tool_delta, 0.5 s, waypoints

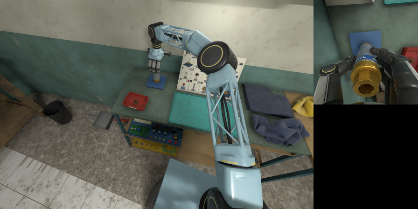R 0 646 818, 0 100 0, -35 0 -94, 51, tips 0 -37 176, 30 19 175, 0 37 178, -30 23 176. Camera 792, 0 81 59, 100 0 0

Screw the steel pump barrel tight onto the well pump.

R500500499500500590486t500522494i500490496m500487497r500488496
